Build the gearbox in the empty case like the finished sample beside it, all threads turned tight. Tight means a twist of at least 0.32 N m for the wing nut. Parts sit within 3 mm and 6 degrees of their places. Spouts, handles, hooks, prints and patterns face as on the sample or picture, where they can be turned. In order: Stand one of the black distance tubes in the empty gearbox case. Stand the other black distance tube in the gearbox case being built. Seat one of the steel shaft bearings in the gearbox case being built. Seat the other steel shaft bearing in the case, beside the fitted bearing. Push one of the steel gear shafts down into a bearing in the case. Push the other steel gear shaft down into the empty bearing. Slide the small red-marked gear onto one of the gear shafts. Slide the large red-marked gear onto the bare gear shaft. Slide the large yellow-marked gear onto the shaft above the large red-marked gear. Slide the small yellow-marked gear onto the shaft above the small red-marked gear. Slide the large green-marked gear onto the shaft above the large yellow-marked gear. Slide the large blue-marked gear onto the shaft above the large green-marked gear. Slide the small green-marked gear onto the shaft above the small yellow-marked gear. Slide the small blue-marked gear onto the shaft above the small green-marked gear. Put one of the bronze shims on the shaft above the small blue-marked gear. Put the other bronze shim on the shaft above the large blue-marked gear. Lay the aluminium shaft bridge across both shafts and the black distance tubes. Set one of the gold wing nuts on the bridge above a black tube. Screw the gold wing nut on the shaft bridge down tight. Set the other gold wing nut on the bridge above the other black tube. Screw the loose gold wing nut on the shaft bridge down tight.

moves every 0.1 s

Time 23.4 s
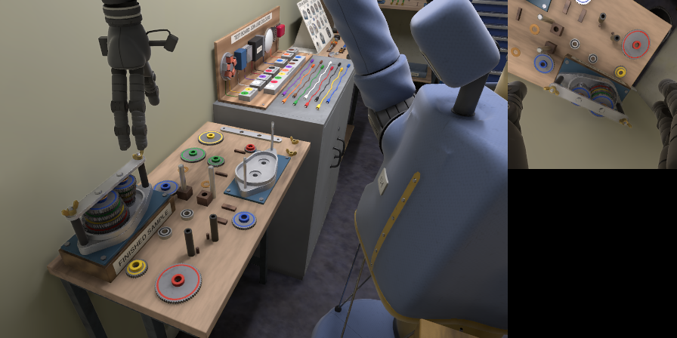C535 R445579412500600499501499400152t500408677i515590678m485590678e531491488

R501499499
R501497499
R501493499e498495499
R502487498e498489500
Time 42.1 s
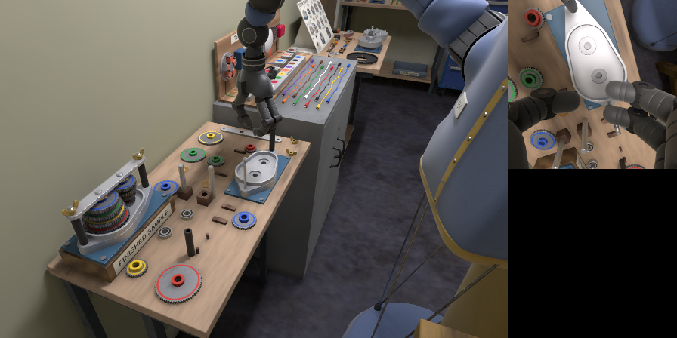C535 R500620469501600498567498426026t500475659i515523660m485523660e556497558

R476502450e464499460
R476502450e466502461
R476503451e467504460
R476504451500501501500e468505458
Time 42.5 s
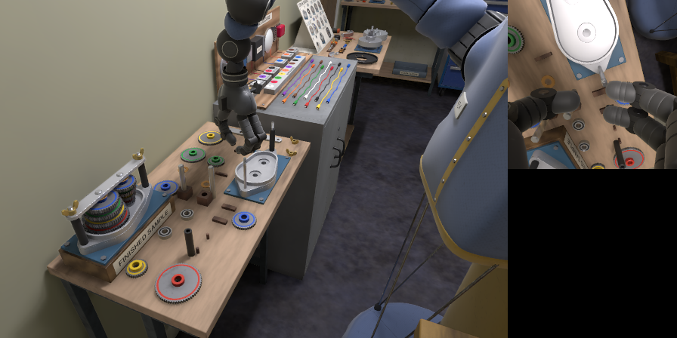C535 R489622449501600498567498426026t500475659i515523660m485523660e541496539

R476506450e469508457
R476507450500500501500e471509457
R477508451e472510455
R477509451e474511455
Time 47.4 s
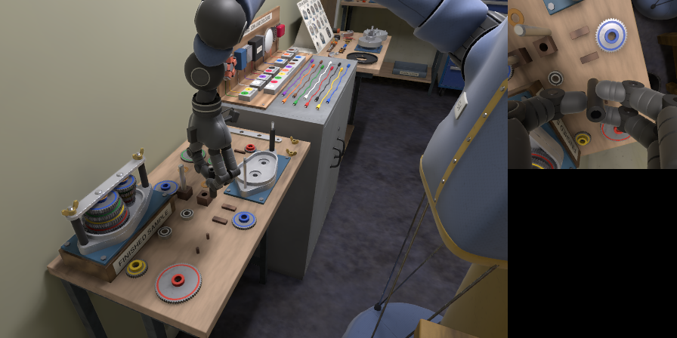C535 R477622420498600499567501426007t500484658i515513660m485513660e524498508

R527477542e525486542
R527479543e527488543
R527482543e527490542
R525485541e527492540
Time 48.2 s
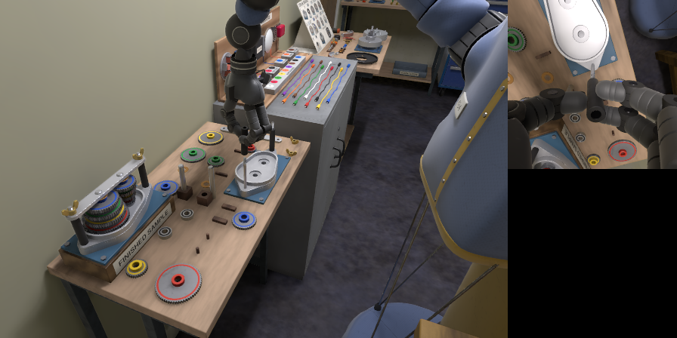C535 R494614449499600499567500426007t500484658i515513660m485513660e544491539

R502504500501500500500
hold
hold
hold
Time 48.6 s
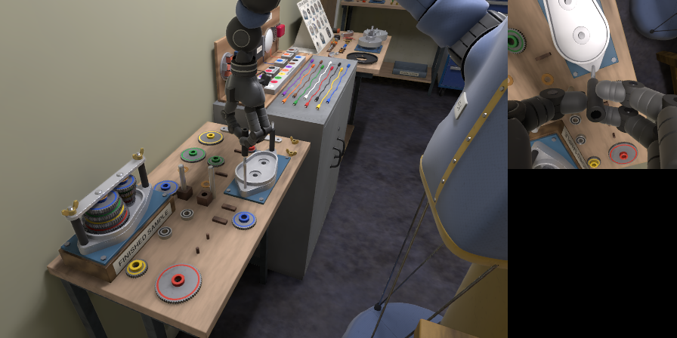C535 R494615449499600500567501426007t500484658i515513660m485513660e543492539

R500499499
R500500499499500499500
R500502499498501498500
R500504500498501498500
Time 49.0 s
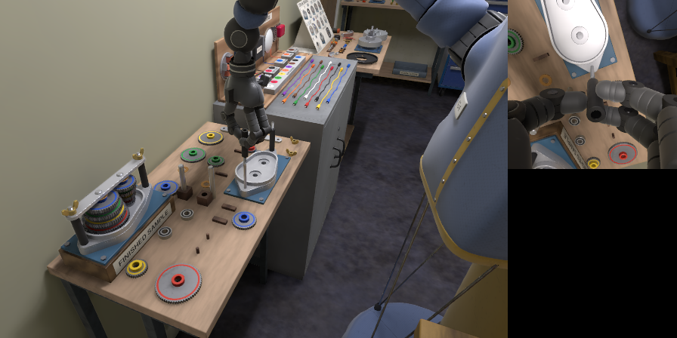C535 R494616449501600498566498425007t500484658i515513660m485513660e543493540

R500506500498500499500
R500506499
R501506499
R501505498
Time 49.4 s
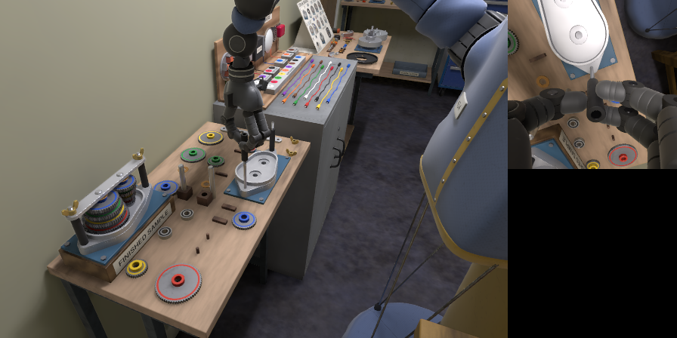C535 R494619450501600497567497425007t500484658i515513660m485513660e542496541

hold
hold
hold
R501503499
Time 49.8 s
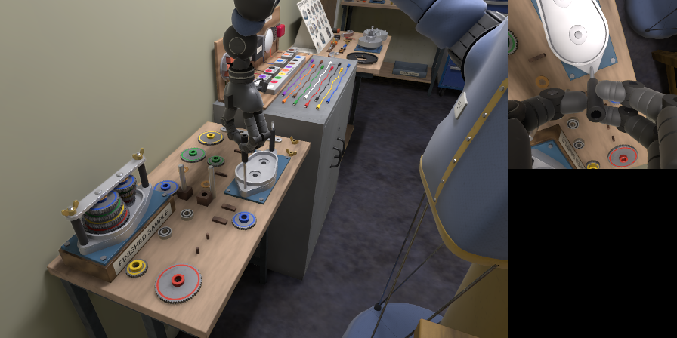C535 R494620449501600497567497425007t500484658i515513660m485513660e542497541

R501508499e497504500
R501517499
R500524499
R500531499
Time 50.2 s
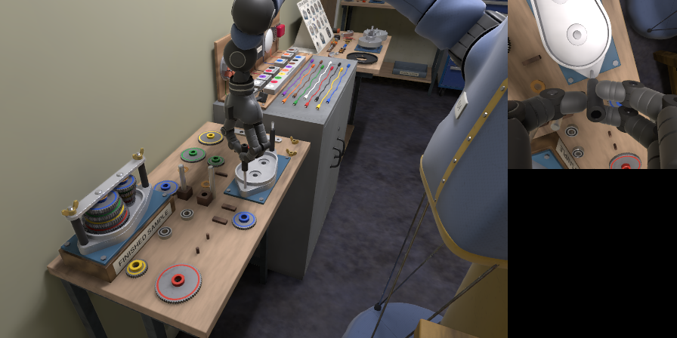C535 R494629449502600497567496425007t500484658i515513660m485513660e539500541

R501533499m500497498e488521500
R501530499
R501524499
R501516499
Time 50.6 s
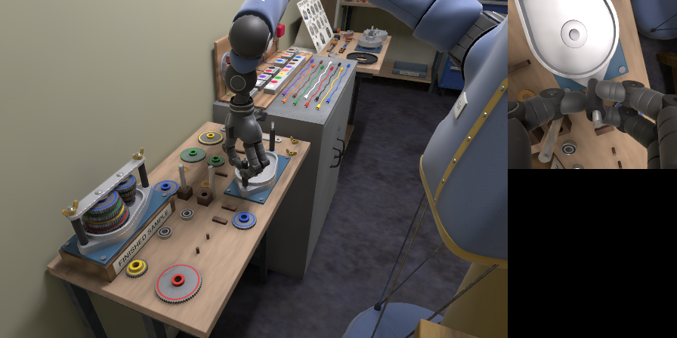C535 R494641450502600497567496425007t500484658i515513660m485513659e534508540

R501510499t500502500
R501503499t500501500i500499500m500499500
R501498499t500499500i500501500m500501500
Rt500497500i500502500m500502500
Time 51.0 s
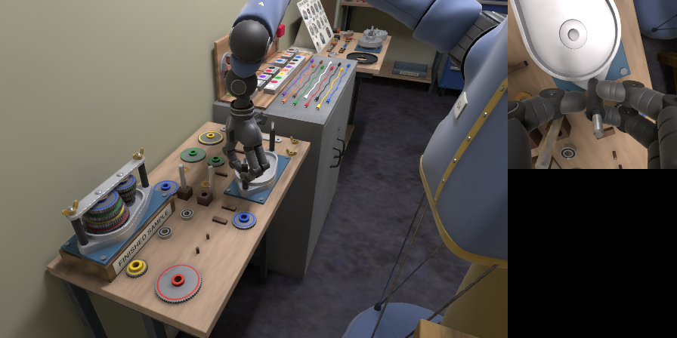C535 R494643450501600497567497425008t500483659i515513660m485514660e534510540

Rt500496500i500504500m500504500
Rt500496500i500505500m500504500
Rt500494500i500508500m500508500
Ri500507500m500507500
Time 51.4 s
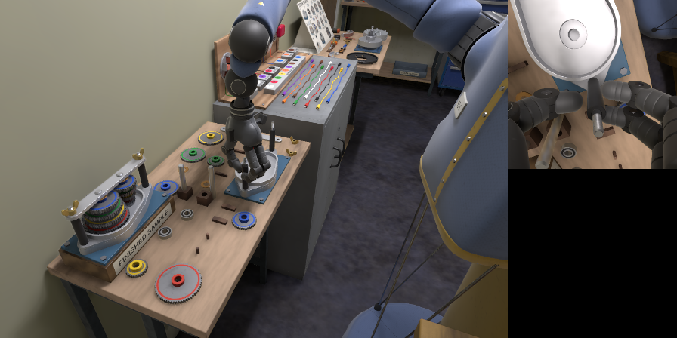C535 R494643450501600497567497425018t500478659i515519660m485518660e534510540

hold
hold
R501494499
R501487499
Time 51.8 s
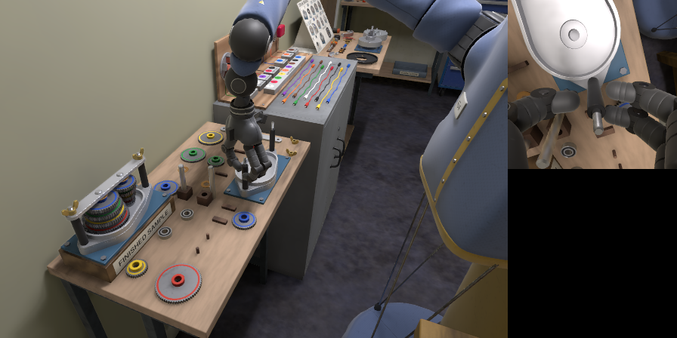C535 R494641450501600497567497425026t500475658i515523660m485523660e534510540

R501476498e508486501
R501468498e511481500
R501465498e512480501
R500467498t500496500i500504500m500504500
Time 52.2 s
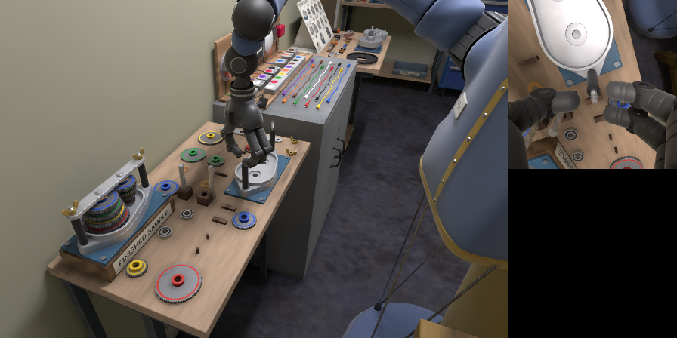C535 R494629449501600496567497425026t500475658i515523660m485523660e538502541

R496475496501503500500t500492500i500508500m500508500
R491484492501506500500
R484493486500510500500
R478498481500514500500
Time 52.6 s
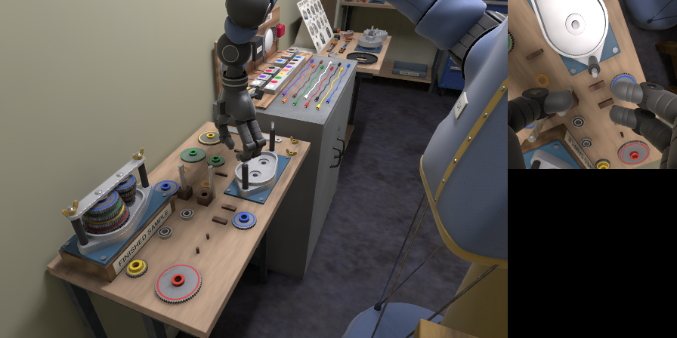C535 R488623446501600497558497418041t500467658i515531660m485531660e538499538

R473501477501517500500
R471503475501518500500e479508472
R470505474501518501500e479509471
R470506475501518501500e480511472
